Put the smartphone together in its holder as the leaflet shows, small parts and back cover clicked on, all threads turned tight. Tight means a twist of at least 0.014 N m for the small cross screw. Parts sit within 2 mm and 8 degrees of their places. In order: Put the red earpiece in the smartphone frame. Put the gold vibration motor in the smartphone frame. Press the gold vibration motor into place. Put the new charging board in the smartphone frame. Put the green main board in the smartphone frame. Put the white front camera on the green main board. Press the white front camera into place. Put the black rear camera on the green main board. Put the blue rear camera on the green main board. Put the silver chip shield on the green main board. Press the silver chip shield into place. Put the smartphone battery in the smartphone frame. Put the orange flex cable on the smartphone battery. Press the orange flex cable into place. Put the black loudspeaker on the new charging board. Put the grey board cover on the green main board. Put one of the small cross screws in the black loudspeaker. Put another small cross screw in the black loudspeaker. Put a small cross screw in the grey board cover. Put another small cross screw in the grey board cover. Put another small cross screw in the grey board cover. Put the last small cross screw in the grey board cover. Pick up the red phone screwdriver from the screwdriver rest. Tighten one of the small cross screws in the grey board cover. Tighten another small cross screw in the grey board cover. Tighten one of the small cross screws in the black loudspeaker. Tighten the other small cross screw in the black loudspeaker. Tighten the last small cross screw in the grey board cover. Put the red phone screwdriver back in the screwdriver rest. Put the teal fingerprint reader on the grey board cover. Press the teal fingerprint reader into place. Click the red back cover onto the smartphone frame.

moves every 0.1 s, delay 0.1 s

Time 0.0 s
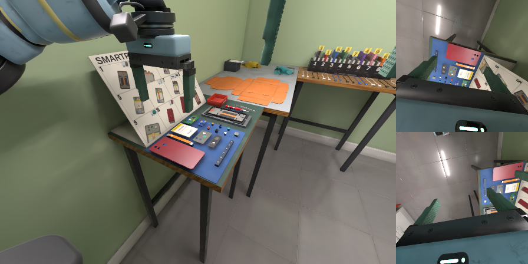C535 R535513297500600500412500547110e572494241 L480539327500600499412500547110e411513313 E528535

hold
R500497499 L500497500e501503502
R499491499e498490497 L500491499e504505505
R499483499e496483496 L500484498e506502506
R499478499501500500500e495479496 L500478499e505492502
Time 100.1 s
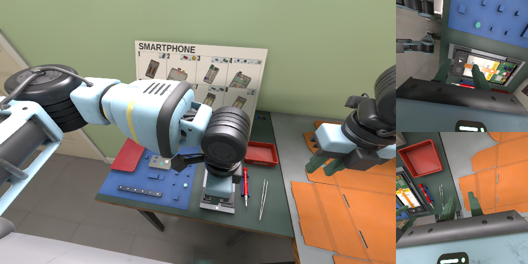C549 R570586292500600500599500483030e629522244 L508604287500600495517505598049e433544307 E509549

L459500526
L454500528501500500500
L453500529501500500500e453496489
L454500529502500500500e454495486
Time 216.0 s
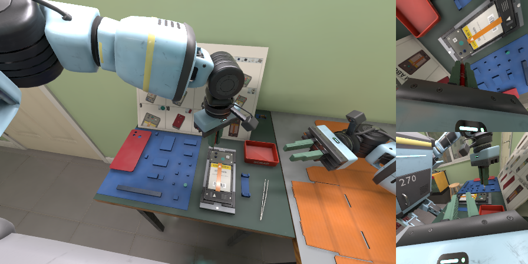C549 R556583303402500482482500598020e628572239 L510595319500600499417499444010e439518302 E509549

L500505500
L500509500500505500500
L500507500500525500500e498507502
L500504500500547500500e497510503
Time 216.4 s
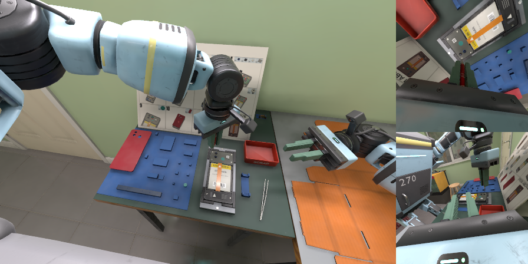C549 R556583303402500482482500598020e628572239 L510597319500600499413499450010e439519303 E509549

L500504500499558500500e496511503
L500504500499560500500e497511503
L500504499499560500500e496512503
L500504499500561500500e499511503
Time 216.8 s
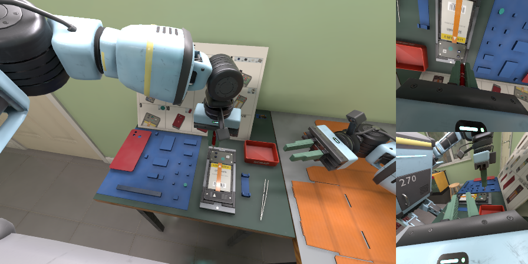C549 R556583303402500482482500598020e628572239 L510597319500600499409501542010e437523304 E509549

L500504499500561500500e497509502
L500504499499561500500e499509502
L500504499499561500500
L500504498499560500500
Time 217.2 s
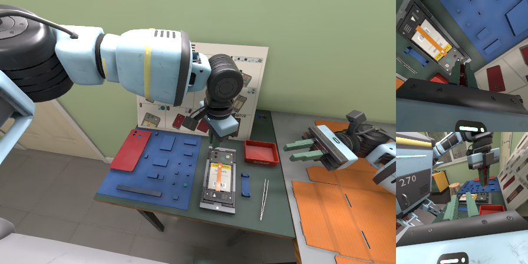C549 R556583303402500482482500598020e628572239 L510596319500600499466501594010e437525305 E509549

L500504498500560500500e498509502
L499504499500561500500e499506501
L499504499499561500500e498507501
L499504499499560500500e500509502
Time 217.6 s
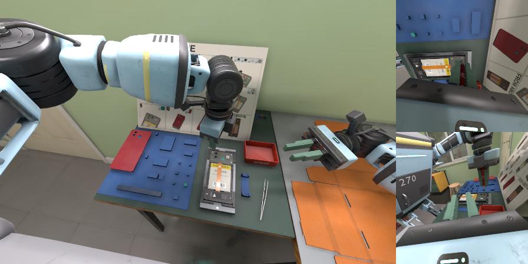C549 R556583303402500482482500598020e628572239 L510597319500600499553501585010e436529305 E509549

L499504499499559500500e499508501
L499504499500558500500e498507501
L499504499500558500500e498508501
L500504500500558500500e499508501
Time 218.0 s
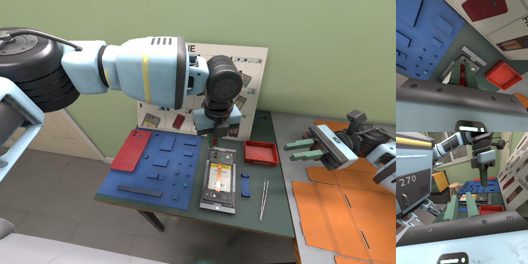C548 R556583303402500482482500598020e628571239 L510597319500600499599500514010e435531306 E509549

L500504500500557500500e500508501
L500504500500557500500e501507501
L500504500499558500500e500507501
L500504500499558500500e500507501
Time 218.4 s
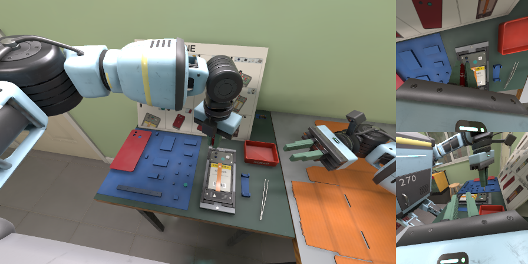C548 R556583303402500482482500598020e628572239 L510596319500600499568499427010e435533306 E509549

L500502499500542500500e498503500
L500499499500519500500
L500497499499491500500
L500498499499463500500e501497500
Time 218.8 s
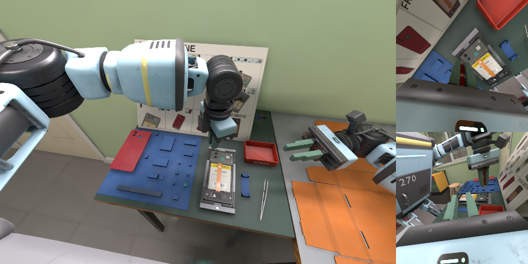C549 R556584303402500482482500598020e628572239 L510597319500600499538499408010e435535306 E509549

L500499500500448500500
L500499500501444500500e499493499
L500498500501443500500
L501499500500443500500e501493499
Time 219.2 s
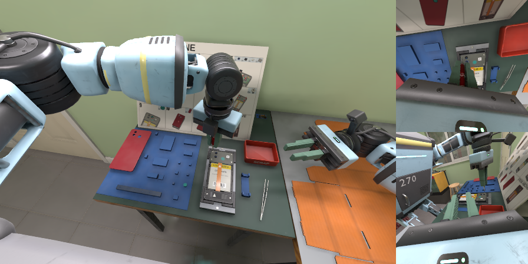C549 R556583303402500482482500598020e628572239 L510596319500600499592500460010e435533306 E509549

L501501500499443500500
L501499500500441500500
L500499500500440501500e501493499
L500499500500440501500
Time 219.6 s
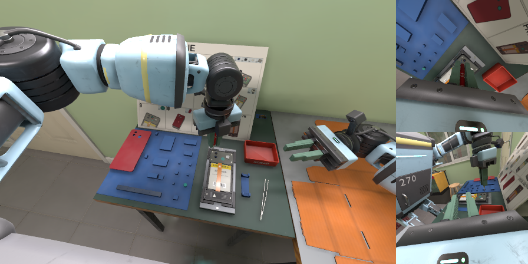C549 R556583303402500482482500598020e628572239 L510596318500600499590500544010e435531306 E509549

L501500500500441500500e502491498
L501500500500440500500
L500499500500440500500
L500499501500440500500e501491498
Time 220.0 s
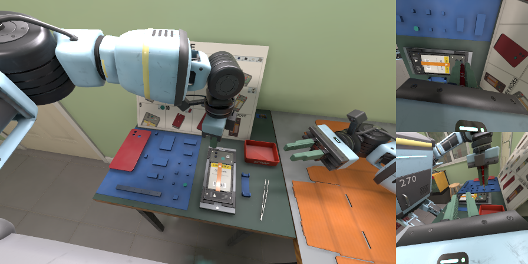C549 R556583303402500482482500598020e628571239 L510595318500600498521502598010e436527305 E509549

L499500501500440500500
L500500501500440500500
L500500500500441500500e503491498
L500499500500441500500
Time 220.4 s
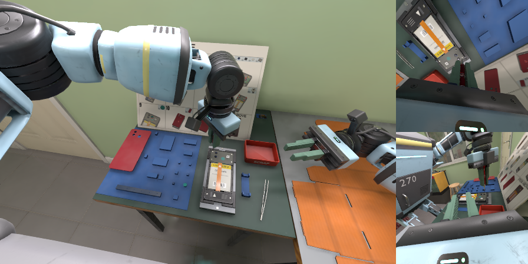C549 R556583303402500482482500598020e628571239 L510595318500600499437501577010e437524304 E509549

L500499500500440500500e503489497
L500501501500440500500
L500499501500440500500e503490497
L499499500500440500500
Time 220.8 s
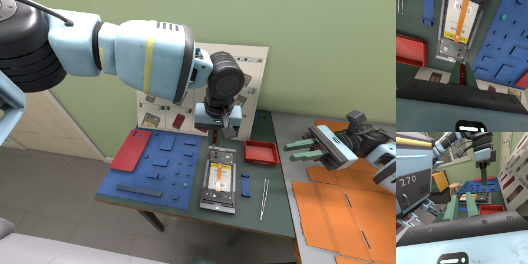C549 R556583303402500482482500598020e628572239 L510595319500600499400500499010e438520303 E509549

L499499500500450500500e503488496
L500500500500473500500
L501500500500492500500
L500501500
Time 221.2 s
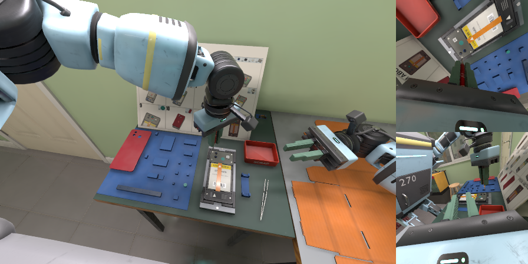C549 R556583303402500482482500598020e628572239 L510595319500600499417499444010e440516302 E509549

hold
L500501500
L500505500
L500508500500509500500
L500506500500532500500
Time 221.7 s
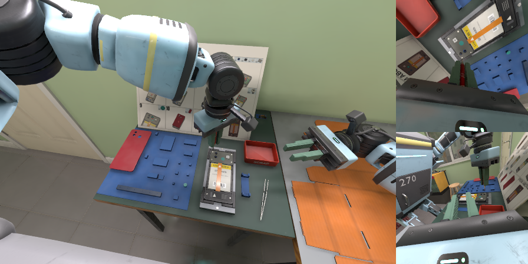C549 R556583303402500482482500598020e628572239 L510596319500600498417499444010e440517302 E509549

L500504500500552499500e495512504
L500504500500559499500e496512504
L500504499500560500500e498510503
L501504499500560500500e499511503
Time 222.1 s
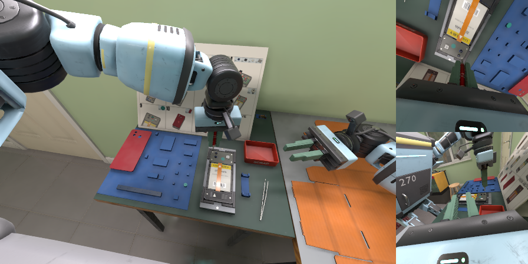C549 R556583303402500482482500598020e628572239 L510597319500600499400501506010e438521304 E509549

L500504499499561500500e498512503
L500504499499561500500e498512503
L500504499499560500500e499512503
L500504498500561500500e499509502
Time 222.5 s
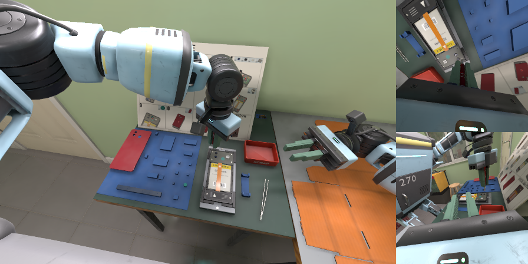C549 R556583303402500482482500598020e628572239 L510597319500600499442501581010e437524304 E509549

L500504498500561500500e498510502
L500504498499561500500e498510502
L499504499499561500500e498509503
L499504499499560500500e499508502
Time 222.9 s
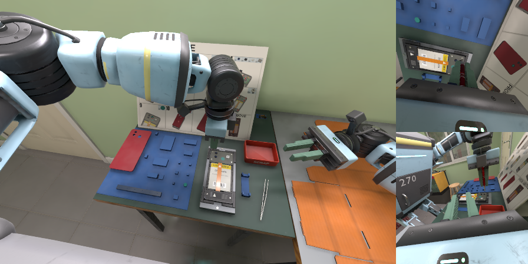C549 R556583303402500482482500598020e628572239 L510597319500600499528501596010e436527305 E509549

Re500502500 L499504499499560500500e498509502
L499504499499561500500e497508501
L499504499500560500500e498507501
L500504499500559500500e500507501
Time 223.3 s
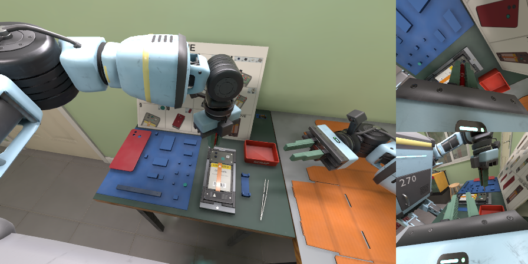C549 R556583303402500482482500598020e628572239 L510597319500600499592500538010e435530306 E509549

L500504499499559500500e499508501
L500504500499558500500e498509501
L500504500499558500500e499509501
L500504499499558500500e500507501
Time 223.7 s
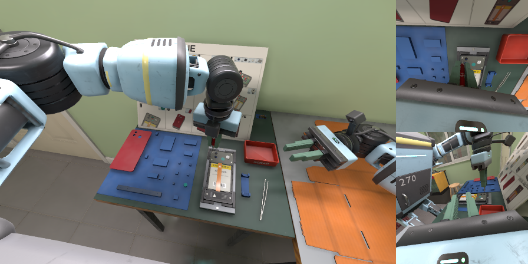C549 R556583303402500482482500598020e628572239 L510597319500600499589500454010e435533306 E509549

L500504499499554500500e498505500
L500501499499534499500e497502500
L500498499499509499500
L500497500500479500500
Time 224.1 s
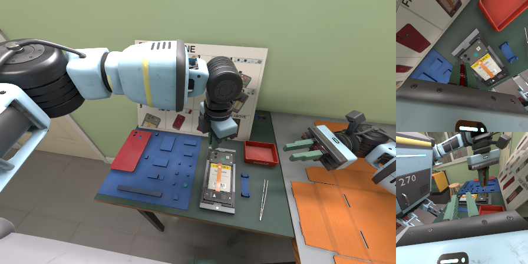C548 R556584303402500482482500598020e628572239 L510597319500600499537499407010e435535306 E509549

L500497500501455501500
L500499500500445501500e501493499
L500500500500443500500
L501499500500443500500
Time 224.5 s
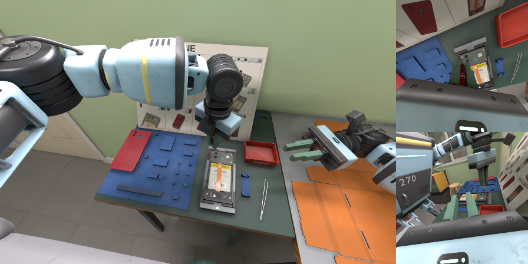C549 R556583303402500482482500598020e628572239 L510596319500600498580499440010e435533306 E509549

L500500499500443500500e500493499
L500500500500443500500
L501499500500442501500
L501500500500440501500e502494500
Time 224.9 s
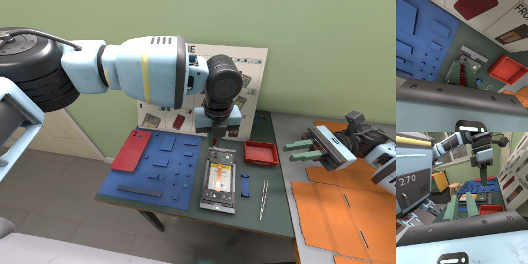C549 R556584303402500482482500598020e628572239 L510597319500600499598500521010e435531306 E509549

L501499500500440500500
L500499500500440500500e500491498
L500500501500440500500
L500500501500440500500e501491498
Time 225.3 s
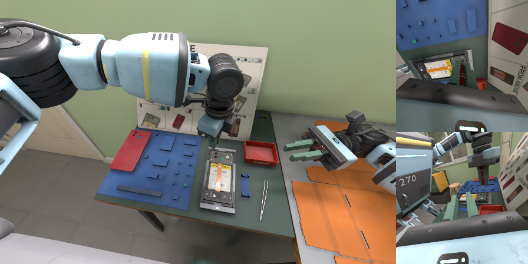C549 R556583303402500482482500598020e628572239 L510596318500600498545501589010e436527305 E509549

L500499500500440500500
L500499500500441500500e502491498
L500500500500440500500
L500499501500440500500e504491498
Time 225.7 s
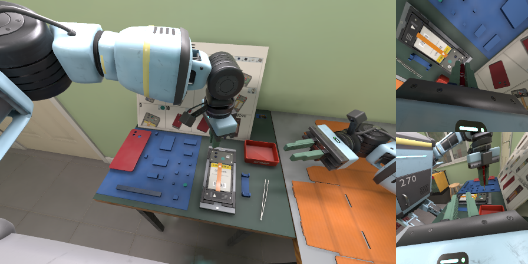C549 R556583303402500482482500598020e628572239 L510595319500600499448501585010e437523304 E509549

L500500501500440500500
L500500501500440500500e505489497
L500500500500440500500
L499499500500441500500e503488496
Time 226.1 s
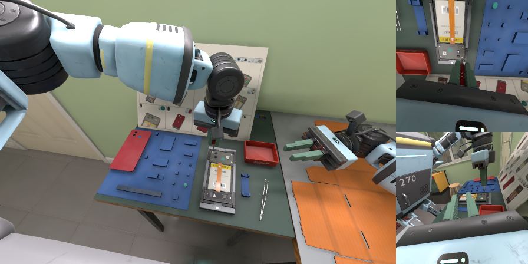C549 R556584303402500482482500598020e628572239 L510596319500600499401500512010e439519303 E509549

L499499500500441500500
L500500500500458500500
L500500500500482500500
hold
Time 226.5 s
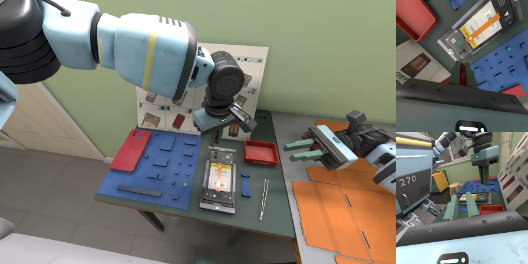C549 R556583303402500482482500598020e628572239 L510595319500600499416499445010e440516302 E509549

hold
L500504500
L500508500500504500500e502503501
L501507500500525500500e501506502
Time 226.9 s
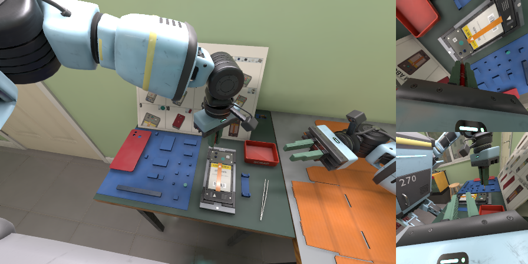C549 R556583303402500482482500598020e628572239 L510597319500600499417499445010e440516302 E509549

L501504500500548500500e497509503
L501504500499558499500e496512504
L501504499499560499500e495513504
L501504499500561500500e497514504
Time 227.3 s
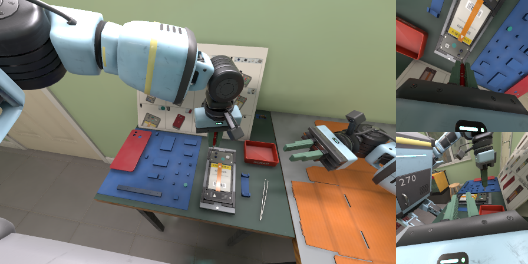C549 R556584303402500482482500598020e628572239 L510597319500600499400500499010e439519303 E509549

L501504499500561500500e496512503
L500504499499560500500e496512503
L500504498499560500500e497512503
L500504498499561500500e498512503
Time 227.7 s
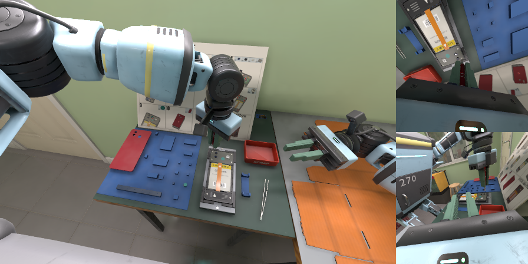C549 R556583303402500482482500598020e628572239 L510597319500600499436500577010e437523304 E509549

L500504498499561500500e499509502
L500504498499561500500e497510502
L499504499499560500500e497510502
L499504499499561500500e498508502
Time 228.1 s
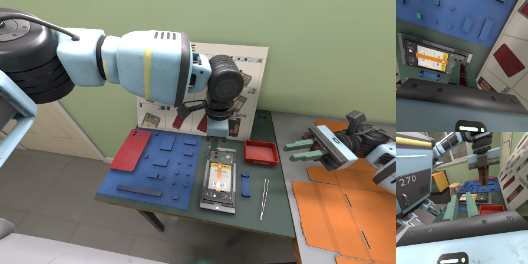C549 R556583303402500482482500598020e628572239 L510597319500600499521501598010e436527305 E509549

L499504499499561500500e500508502
Re500502500 L499504499500561500500e499509502
L499504499500560500500e497508501
L499504499499559500500e498507501
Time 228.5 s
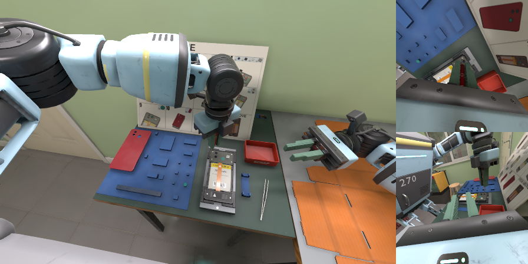C549 R556583303402500482482500598020e628572239 L510596318500600499590500544010e436529305 E509549

L499504499499558500500e499507501
L500504500499558500500e499508501
L500504500500558500500e500507501
L500504500500558500500e499509501
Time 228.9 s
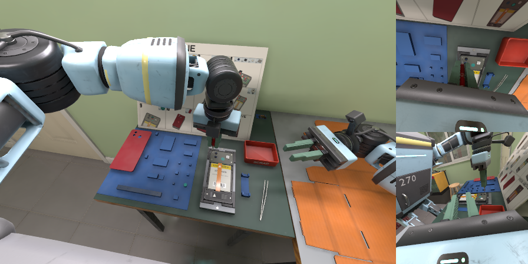C549 R556583303402500482482500598020e628572239 L510597319500600499592499460010e435532306 E509549

L500504500500557500500e499509501
L500502499499541500500e498503500
L500499499
L500497500499488500500
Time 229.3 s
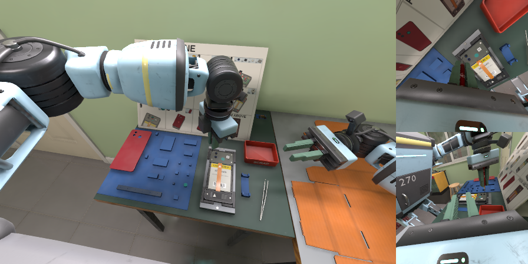C549 R556584303402500482482500598020e628572239 L510597319500600499539499408010e435534306 E509549

L500497500500461500500
L500499500500447500500e499493499
L500500500500444500500
L501499500500443500500
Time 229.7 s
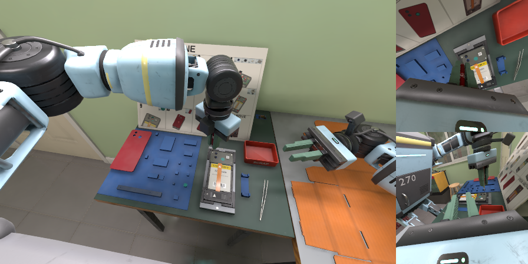C549 R556584303402500482482500598020e628572239 L510597319500600498576499435010e435533306 E509549

Re501500500 L501500499500443501500e502495499
L501499500500443501500
Re501500500 L500499500500442500500e501492499
L500499500500440500500
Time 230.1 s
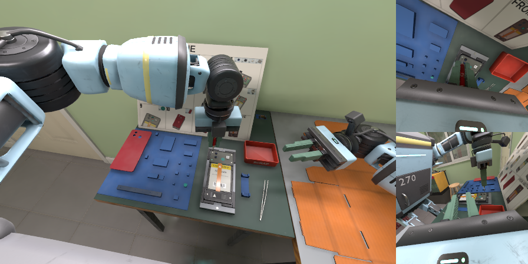C549 R556584303402500482482500598020e628572239 L510596319500600498599500514010e436531306 E509549

L500500500500440501500e503494499
L501500500500440501500
L501500501500440500500e501491498
L500500501500440500500
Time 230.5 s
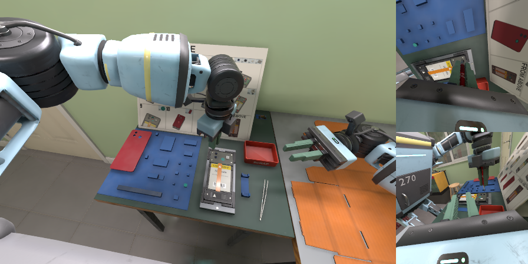C549 R556584303402500482482500598020e628572239 L510597319500600498551502586010e436528305 E509549

L500499500500441500500e501491498
L500499500500441500500
L500500500500440501500e503489497
L500500501500440500500
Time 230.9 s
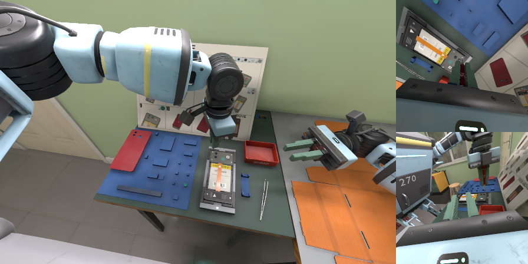C549 R556583303402500482482500598020e628572239 L510596319500600498464502593010e437524304 E509549

L500499501500440500500
L499499501500440500500e502490497
L500499500500441500500
L500500500500441500500e504488496
